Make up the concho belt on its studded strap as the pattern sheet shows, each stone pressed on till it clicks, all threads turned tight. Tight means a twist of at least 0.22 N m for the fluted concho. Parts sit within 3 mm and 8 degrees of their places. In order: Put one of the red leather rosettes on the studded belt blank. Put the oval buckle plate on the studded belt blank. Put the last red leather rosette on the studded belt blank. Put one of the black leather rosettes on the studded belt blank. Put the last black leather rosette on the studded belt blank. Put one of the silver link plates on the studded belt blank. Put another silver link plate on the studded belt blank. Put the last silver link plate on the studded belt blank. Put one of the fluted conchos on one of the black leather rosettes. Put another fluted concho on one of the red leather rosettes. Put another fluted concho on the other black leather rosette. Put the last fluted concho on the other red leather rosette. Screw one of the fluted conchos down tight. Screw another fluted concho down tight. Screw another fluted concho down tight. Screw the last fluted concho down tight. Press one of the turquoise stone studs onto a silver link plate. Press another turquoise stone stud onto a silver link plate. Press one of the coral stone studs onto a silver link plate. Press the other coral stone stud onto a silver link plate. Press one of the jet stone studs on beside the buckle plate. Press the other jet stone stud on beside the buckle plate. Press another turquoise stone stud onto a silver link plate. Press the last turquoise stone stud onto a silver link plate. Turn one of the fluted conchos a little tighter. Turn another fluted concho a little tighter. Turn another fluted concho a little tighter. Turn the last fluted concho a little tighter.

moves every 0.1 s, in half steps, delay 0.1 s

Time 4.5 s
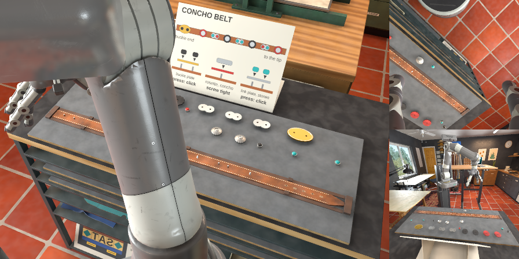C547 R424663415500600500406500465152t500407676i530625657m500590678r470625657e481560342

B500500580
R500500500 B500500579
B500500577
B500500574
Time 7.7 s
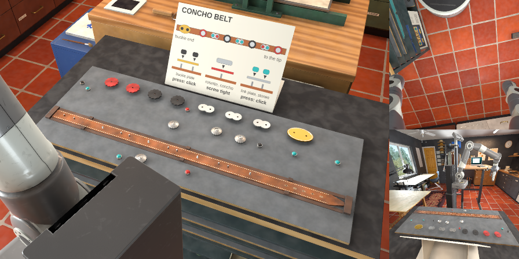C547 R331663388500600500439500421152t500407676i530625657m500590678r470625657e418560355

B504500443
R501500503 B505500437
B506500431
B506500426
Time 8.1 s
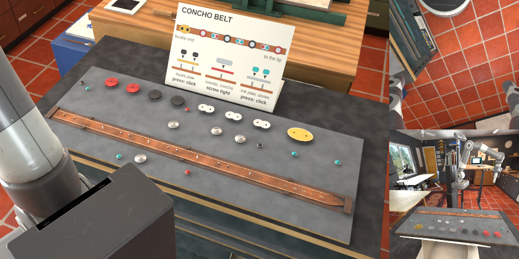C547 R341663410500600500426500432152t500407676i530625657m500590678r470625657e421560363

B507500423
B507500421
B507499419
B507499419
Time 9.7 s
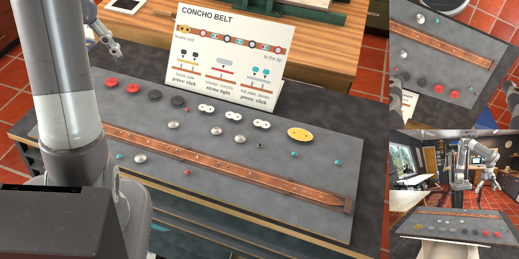C547 R427663476500600500400500505152t500407676i530625657m500590678r470625657e449560386

R497500501
hold
hold
hold
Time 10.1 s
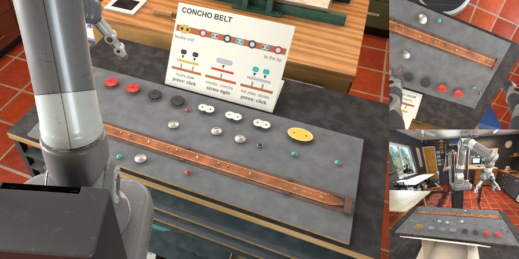C547 R429663476500600500400500507152t500407676i530625657m500590678r470625657e449560386

R501500503t500505500m500495500
R501500506500502500500t500512500m500488500
R505502511t500511500m500489500
R506504516500504500500t500510499m500490499
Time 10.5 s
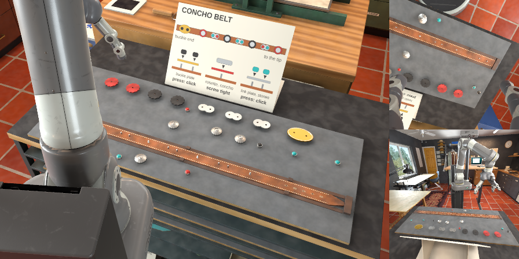C547 R429663477500600500400500508147t500413677i530625657m500584679r470625657e449560387

R507504519500504500500t500508499m500490499
R507506522500504500500t500507500m500489500
R508510524500504500500t500506500m500488500
R509512525500504500500t500507500m500488500
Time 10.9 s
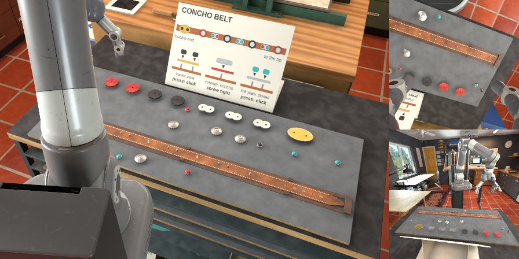C547 R430664481500600500401500510122t500424676i530625657m500570678r470625657e450561390

R511514524500504500500t500507500m500488500
R509514523502504501500t500508499m500488500
R509518523502504501500t500508499m500488500
R508518524501504498500t500509500m500488500
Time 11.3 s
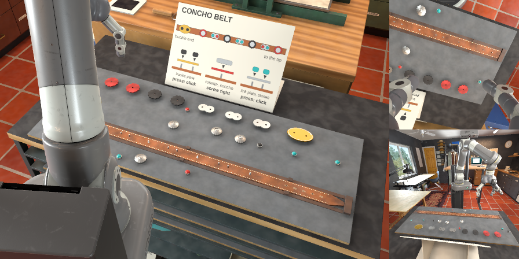C547 R432667486500600499401500513099t500432676i530625657m500555678r470625657e450563396

R508520524501504498500t500509500m500488500
R507522522500504500500t500510500m500488500
R509522523502504501500t500510500m500488500
R508524524502504501500t500510500m500489500
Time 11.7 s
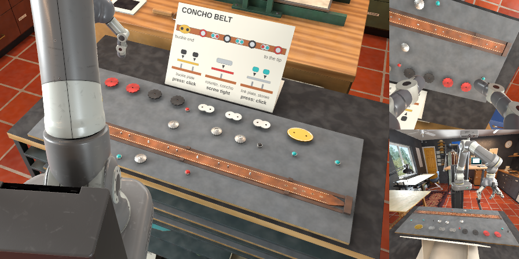C547 R434671492500600499401500517074t500442676i530625657m500540678r470625657e450566402

R506526523500504500500t500512500m500495500
R506526523500504500500t500512500m500496500
R509528523t500512500
R509528523502504501500t500512500
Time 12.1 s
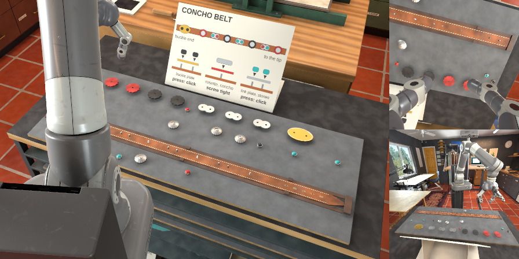C547 R436677497500600499402500520053t500455676i530625657m500531678r470625657e450569408

R509530523t500503499m500495499
R509532523501504498500t500511497i500495504m500480494r500495504
R508532524501504498500t500505500i500500501m500501500r500500501
R508534524500504500500m500506502
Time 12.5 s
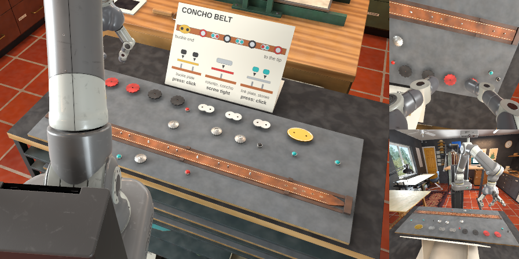C547 R438684502500600499403500523035t500464675i530624657m500523676r470624657e451573414

R509536523502504501500
R509536523502504501500i500501499m500504501r500501499
R507536522500504500500
R506538523500504500500
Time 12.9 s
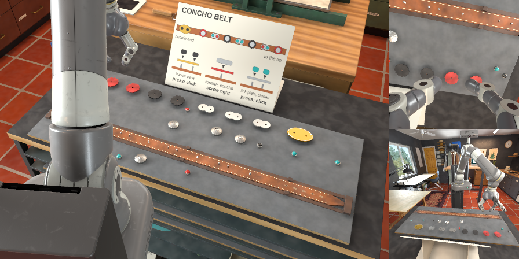C547 R439692507500600500403500526037t500468676i530624657m500528678r470624657e451578420

R508540524503504499500
R509540523503504499500
R509540523500504500500
R509542523500504500500
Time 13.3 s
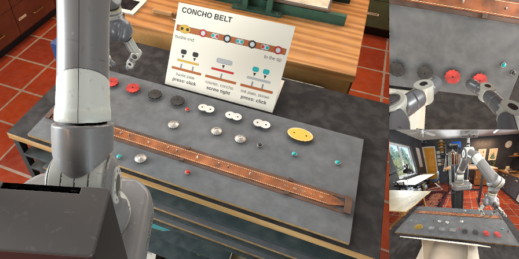C547 R441700513500600500404500529037t500468676i530624657m500529678r470624657e451584426

R508544524502504501500
R509544523502504501500
R509544523500504500500
R508546524501504498500
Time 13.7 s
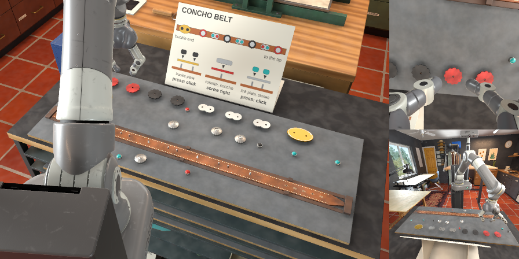C547 R443710518500600499405500532037t500468676i530624657m500529678r470624657e452592433

R506548523503504499500
R507548522502504501500
R508540520502504501500
R506532516
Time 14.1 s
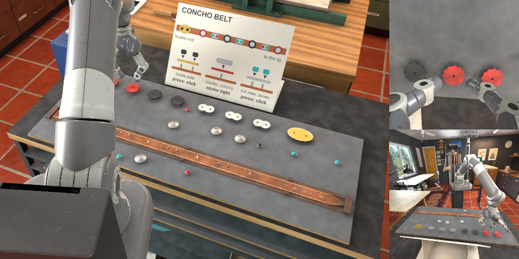C547 R444720523500600499406500535037t500468676i530624657m500529678r470624657e452600439

R503524509501502498500
R503518507
R501510506
hold
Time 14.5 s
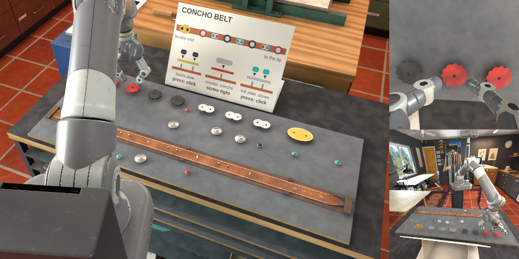C547 R445726526500600500407501537037t500468676i530624657m500529678r470624657e452605442

R500498500502500501500
hold
hold
R500512500
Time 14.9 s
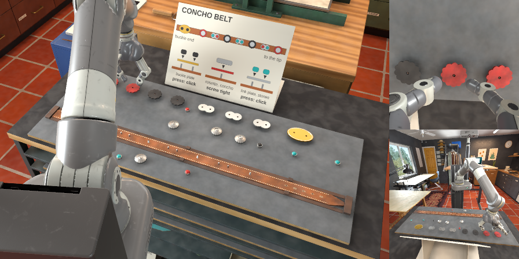C547 R445727526500600500407500537037t500468676i530624657m500529678r470624657e452606442

R497524501
R497526501
R499522502
R500516500
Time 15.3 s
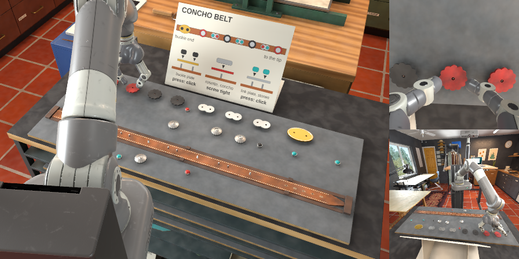C547 R445731526500600500407500537037t500468676i530624657m500529678r470624657e452608443

R500510500
R500504500
Rt500501500
R500504500
hold
Rt500504500m500496500
Rt500505500m500499500
hold
Rt500506500
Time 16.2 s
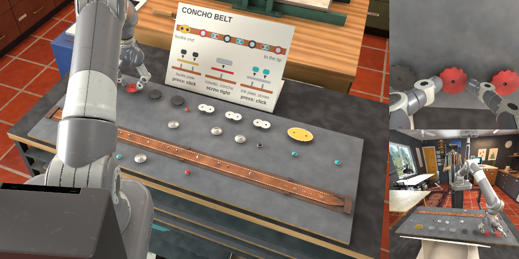C547 R445733526500600500407500537036t500470676i530624657m500529678r470624657e452609444

Rm500499500
Rt500506500m500499500
Rt500506500
Rt500506500
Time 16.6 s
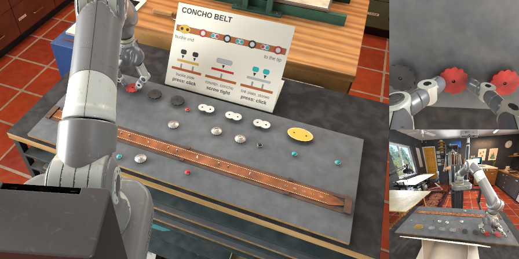C547 R445733526500600500407500537031t500474676i530624657m500529678r470624657e452609444

Rt500506500
Rt500502499m500498499
Rt500504498i500497503m500493498r500497503
Rt500506497i500493506m500489497r500493506
Ri500493506r500493506
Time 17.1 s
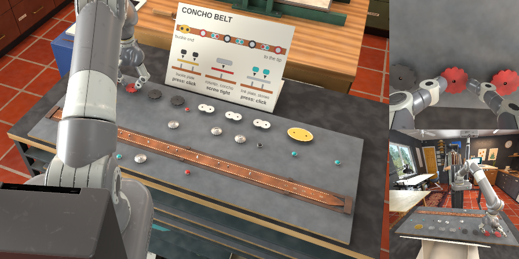C547 R445733526500600500407500537028t500477676i530623658m500528677r470623658e452609444

R498502499i500492506m500492498r500492506
R498500499i500492506r500492506
R498494499i500492506r500492506
R498488499i500492505r500492505
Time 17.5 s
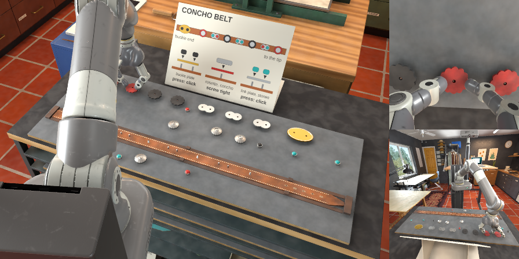C547 R445732526500600500407500537027t500477676i530613666m500527677r470613666e452609444

R500480500i500492505r500492505
R503478499i500492505r500492505
R511484491i500492505r500492505
R524492478i500493504r500493504
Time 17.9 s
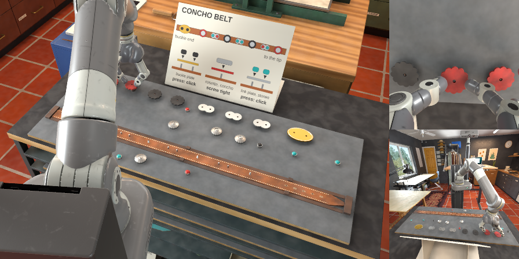C547 R445728526500600500407500537027t500477676i530604672m500528677r470604672e452607443

R543492464
R559492448
R575494434
R587498423
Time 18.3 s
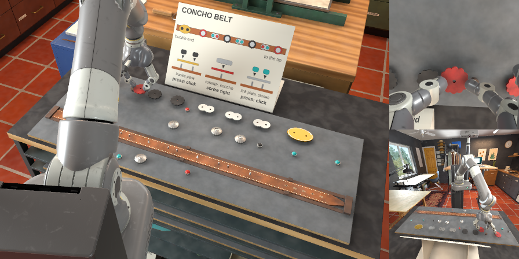C547 R456727517500600501407500537027t500477676i530598675m500528678r470598675e457600438

R593498418
R593498418497502501500
R592500419
R592500419
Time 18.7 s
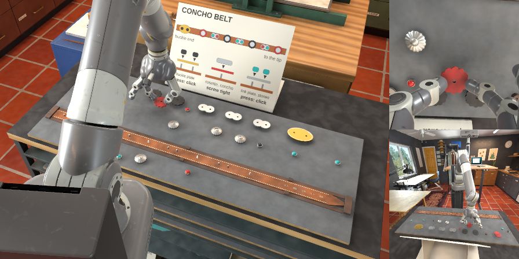C547 R476727499500600500407500537027t500477676i530598675m500528678r470598675e468590429

R593500418
R593500418
R593500418
R593500418
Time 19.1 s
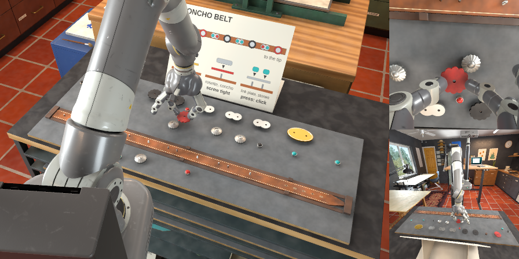C547 R497727481500600500407500537027t500477676i530598675m500528678r470598675e479583420

R593500418e538484461
R592500419
R592500419
R593500418
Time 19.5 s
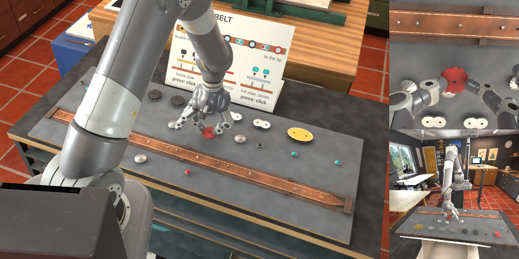C547 R517727463500600500407500537027t500477676i530598675m500528678r470598675e488580410

R593498418
R591500421
R580502431
R565502442
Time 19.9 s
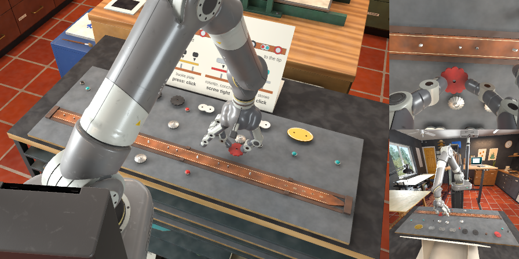C547 R538727445499600500407500537027t500477676i530598675m500528678r470598675e499579400

R547500459
R530500472
R516500487
hold
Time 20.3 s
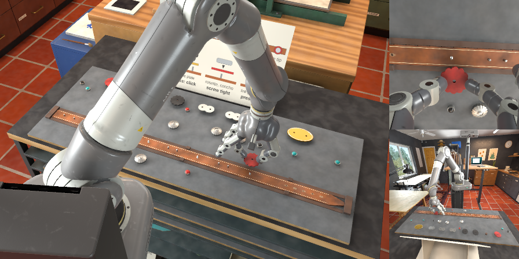C547 R547727437499600500407500537027t500477676i530598675m500528678r470598675e504580395

hold
hold
R496502485
R491506470501500498500
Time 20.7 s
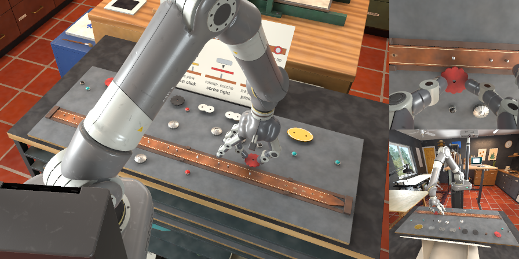C547 R547727437500600500407500537027t500477676i530598675m500528678r470598675e504580395

R489508466
R488508468
R493510478
R498508489
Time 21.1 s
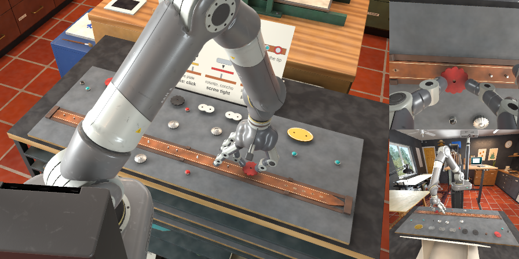C547 R545729430500600500407500537027t500477676i530598675m500528678r470598675e504578392

R498510496
R498514499
R500518500
R500518500
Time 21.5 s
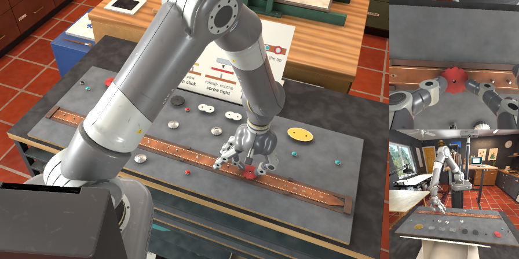C547 R544732429500600500407500537027t500477676i530598675m500528678r470598675e505579392

R500510500
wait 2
Rt500504499i500501499m500494499r500501499
R500500500t500493500i500512493m500503500r500512493
Rt500482501i500521487m500512501r500521487
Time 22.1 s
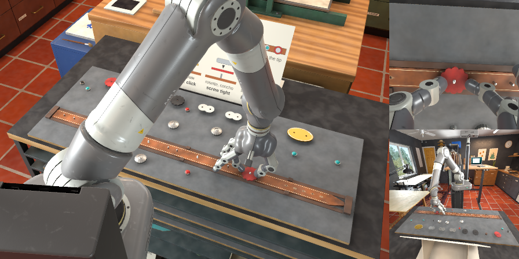C547 R545733429500600500407500537027t500477676i530598675m500528677r470598675e506580393

R500498500t500478500i500522485m500516500r500522485
R498492499t500479500i500513490r500513490
R498488499t500489500i500507494m500507500r500507494
R500480500t500496500i500505496r500505496
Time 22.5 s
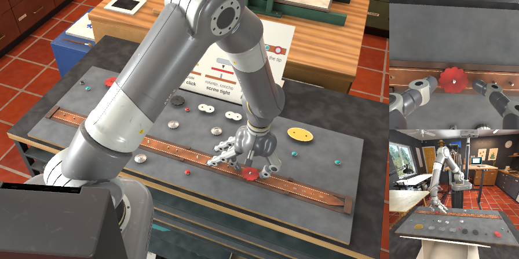C547 R544733429500600500407500537060t500458676i530620661m500541678r470620661e506580393

R503474502
R511476509
R521478519
R537478534
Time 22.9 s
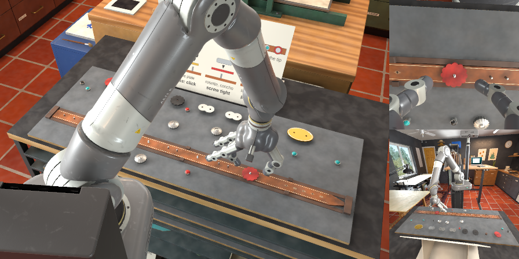C547 R545728430500600500407500537066t500454676i530623659m500544678r470623659e504578391

R553476547
R567484559
R577494568
R583498574
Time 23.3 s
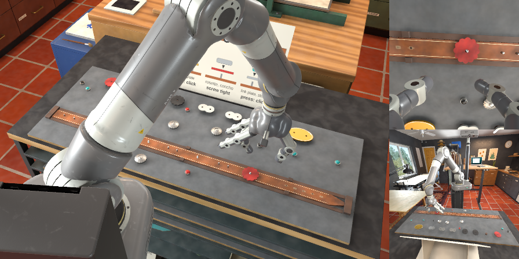C547 R556723439500600500407500537066t500454676i530623659m500544678r470623659e507581394

R583500574
R581502573
R579504572
R571510564
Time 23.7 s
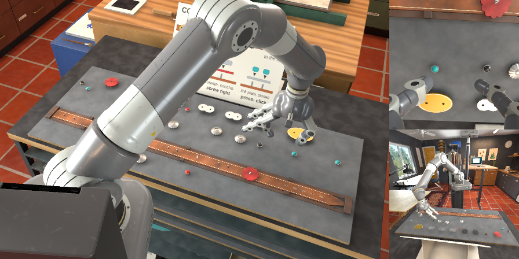C547 R574723456500600500407500537066t500454676i530623659m500544678r470623659e516595402

R558516550
R542518535
R528514523
R514506512
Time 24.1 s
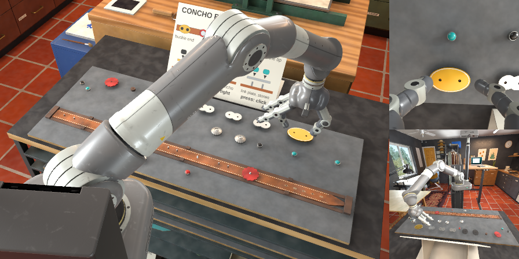C547 R587726467499600499407500537066t500454676i530623659m500544678r470623659e522611409

R504500505
hold
hold
R500510500
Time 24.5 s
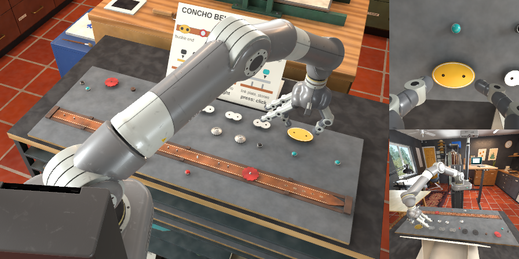C547 R589727469500600500407500537066t500454676i530623659m500544678r470623659e523613410

R500520500
R500524500
R499520502
R497516501
